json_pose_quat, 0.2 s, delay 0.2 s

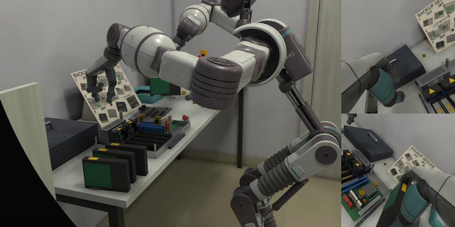R 531 21 1009, 0 0 -100, 94 35 0, 119, tips 21 -23 146, 30 139 147, 6 139 148. L 590 463 1013, 0 0 -100, -100 0 0, 16, tips 21 -32 153, 23 -84 155, 9 -54 93. Base. Camera -138 1529 1325, 38 -88 -29, -92 -38 -4
{"right": {"position": [0.531, 0.021, 1.009], "rotation": [0.000, 0.569, 0.822, 0.002], "gripper": 0.119, "thumb": [0.021, -0.023, 0.146], "index": [0.030, 0.139, 0.147], "middle": [0.006, 0.139, 0.148]}, "left": {"position": [0.590, 0.463, 1.013], "rotation": [0.001, 0.708, -0.706, 0.001], "gripper": 0.016, "thumb": [0.021, -0.032, 0.153], "index": [0.023, -0.084, 0.155], "middle": [0.009, -0.054, 0.093]}, "base": [0.000, 0.000, 0.000]}

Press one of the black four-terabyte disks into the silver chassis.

{"right": {"position": [0.511, 0.122, 1.013], "rotation": [0.003, 0.625, 0.781, 0.007], "thumb": [0.020, -0.001, 0.151], "index": [0.029, 0.115, 0.153], "middle": [0.006, 0.127, 0.151]}, "left": {"rotation": [0.001, 0.708, -0.706, 0.002], "gripper": 0.017, "thumb": [0.021, -0.033, 0.153], "index": [0.023, -0.083, 0.154]}}
